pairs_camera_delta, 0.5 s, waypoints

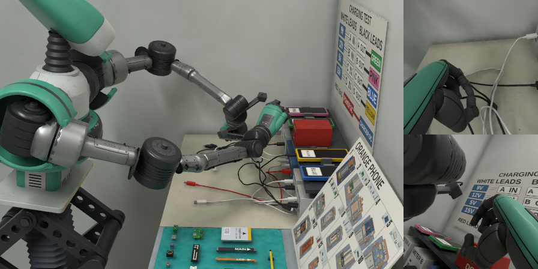R 234 -49 1561, 46 7 88, 27 -96 -7, 7, tips 17 31 106, 18 63 107, 6 43 74, -10 40 66, -21 39 60. L 145 31 1716, 36 80 48, 40 33 -85, 0, tips 18 -39 107, 19 -52 109, 7 -45 65, -10 -43 58, -22 -41 52. Base. Camera 714, -2 -93 -36

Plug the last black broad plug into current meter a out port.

R: position x=+0 y=+0 z=+0 index index_x=+0 index_y=-1 index_z=+0 middle middle_x=+0 middle_y=+0 middle_z=+1 ring ring_x=+0 ring_y=-1 ring_z=+0 little little_x=+0 little_y=+0 little_z=+0 | L: position x=+0 y=-4 z=-1 rotation rx=+0.0 ry=-0.1 rz=+0.0 thumb thumb_x=+0 thumb_y=-5 thumb_z=-2 index index_x=+1 index_y=+5 index_z=-3 middle middle_x=+0 middle_y=+0 middle_z=+0 ring ring_x=+0 ring_y=+0 ring_z=+0 little little_x=+0 little_y=+0 little_z=+0 | base forward=+0 left=+0 turn_left=+0.0
